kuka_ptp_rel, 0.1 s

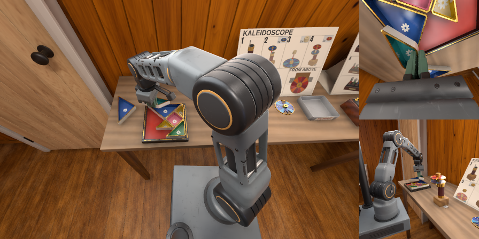R joints -41 19 99 0 62 -34, 401 293 86, 0 -1 -100, -96 26 -1, 3. Torso joints 353. Base. Head 1 57. Camera 10 168 568, 54 1 -84, 2 -100 0

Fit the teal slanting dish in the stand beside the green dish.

PTP_REL {A1 -1.94, A2 -3.56, A3 4.71, A4 0.13, A5 -1.12, A6 -1.78}
GRIP(0.0)
